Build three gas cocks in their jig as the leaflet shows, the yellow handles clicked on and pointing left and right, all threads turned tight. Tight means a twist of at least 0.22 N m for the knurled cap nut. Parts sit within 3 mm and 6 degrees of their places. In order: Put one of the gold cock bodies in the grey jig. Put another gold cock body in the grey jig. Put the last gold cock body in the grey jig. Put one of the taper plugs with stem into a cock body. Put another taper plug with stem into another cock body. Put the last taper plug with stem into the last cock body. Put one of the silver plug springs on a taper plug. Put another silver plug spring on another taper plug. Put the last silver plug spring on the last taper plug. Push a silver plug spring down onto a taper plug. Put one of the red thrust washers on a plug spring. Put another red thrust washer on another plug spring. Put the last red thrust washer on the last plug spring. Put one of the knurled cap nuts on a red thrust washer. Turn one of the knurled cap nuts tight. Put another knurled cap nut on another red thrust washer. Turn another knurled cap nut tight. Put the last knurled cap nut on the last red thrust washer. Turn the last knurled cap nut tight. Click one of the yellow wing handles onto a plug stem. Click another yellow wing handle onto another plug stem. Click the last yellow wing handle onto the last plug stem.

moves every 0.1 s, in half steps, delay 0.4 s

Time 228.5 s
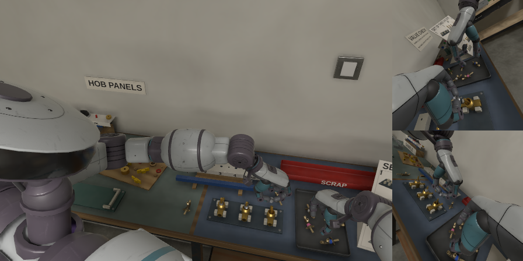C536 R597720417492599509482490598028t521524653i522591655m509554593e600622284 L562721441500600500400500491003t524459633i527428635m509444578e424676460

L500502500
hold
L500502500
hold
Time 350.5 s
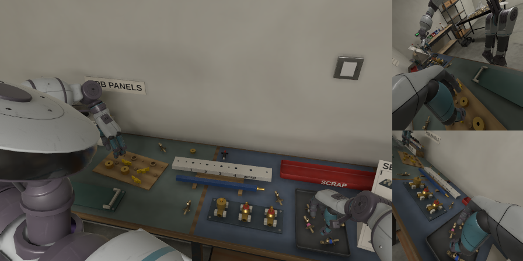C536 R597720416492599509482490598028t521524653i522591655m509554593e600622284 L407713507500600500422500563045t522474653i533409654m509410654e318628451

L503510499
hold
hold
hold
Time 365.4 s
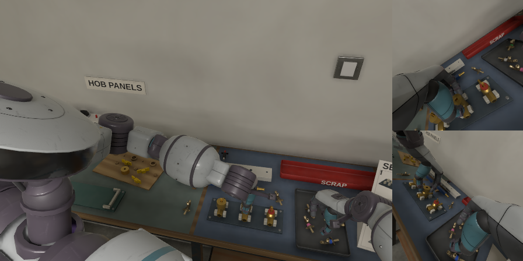C536 R597720416492599509482490598028t521524653i522591655m509554593e600622284 L540726442500600500475500403027t522466653i534420655m508419654e430661465

L502500501
L502504501
L503506499
L500510500
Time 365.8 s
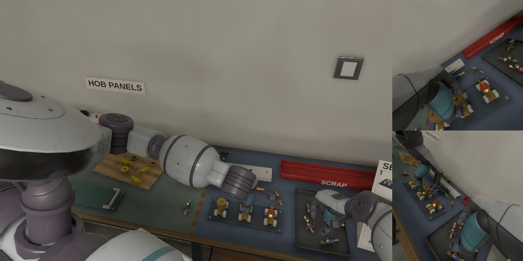C536 R597720416492599509482490598028t521524653i522591655m509554593e600622284 L540726442500600500475500403027t522466653i534420655m508419654e430661465

L498512499
L501498498
hold
hold
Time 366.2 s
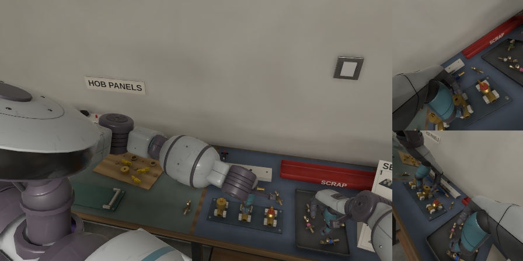C536 R597720416492599509482490598028t521524653i522591655m509554593e600622284 L540727442500600500475500403027t521466653i534420655m508419654e430661465

hold
hold
hold
hold
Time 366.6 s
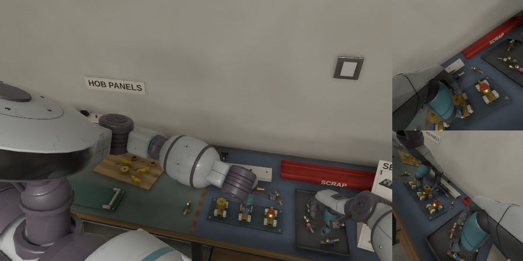C536 R597720416492599509482490598028t521524653i522591655m509554593e600622284 L540726442500600500475500403027t521466653i534420655m508419654e430662465

Li498507498
L500498500
L497498501
L495500502
L497502503
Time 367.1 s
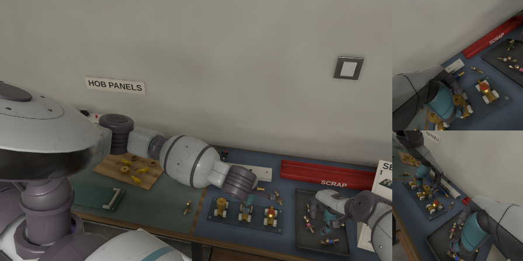C536 R597720416492599509482490598028t521524653i522591655m509554593e600622284 L540726442500600500475500403027t521466653i534420655m508419654e430661465

L499506502
L500510500
L500514500
L500500500
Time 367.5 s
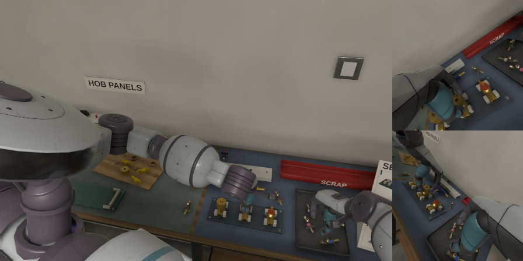C536 R597720416492599509482490598028t521524653i522591655m509554593e600622284 L540726442500600500475500403027t521466653i534420655m508419654e430661465

L498498499
hold
hold
hold
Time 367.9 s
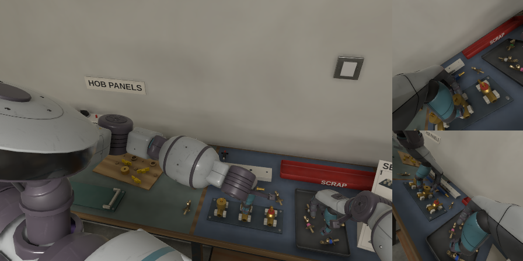C536 R597720416492599509482490598028t521524653i522591655m509554593e600622284 L540727442501600500475500403027t521466653i533420654m508419654e430662465

hold
hold
hold
L498502499
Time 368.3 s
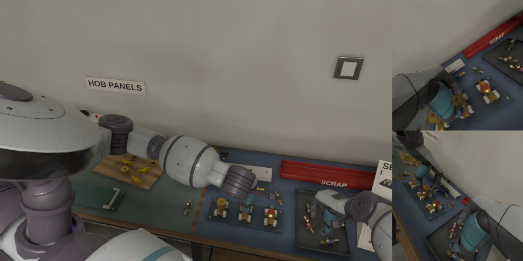C536 R597720417492599509482490598028t521524653i522591655m509554593e600622284 L540727442500600500475500403027t521466653i534420654m508419654e430662465

L498502499
hold
L500498500
hold
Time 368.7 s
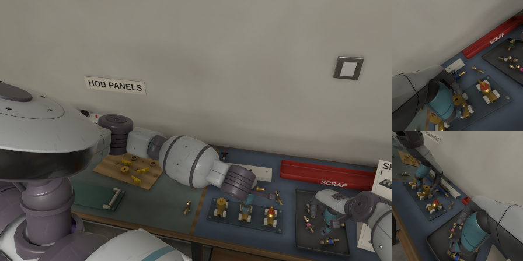C536 R597720416492599509482490598028t521524653i522591655m509554593e600622284 L540727442500600500475500403027t521466653i534420654m508419654e430662465

L500500500t502487497m501506498
L500502500
L500504500
hold
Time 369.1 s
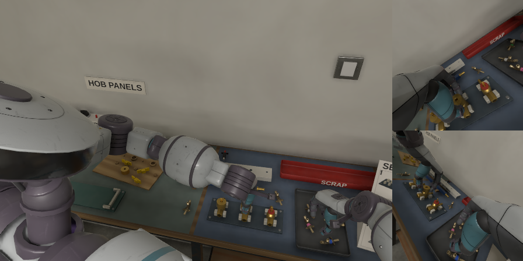C536 R597720416492599509482490598028t521524653i522591655m509554593e600622284 L540726442500600500475500403027t521466653i534420654m508419654e430662465

R500500500
L499502497
L498500499
L499500502
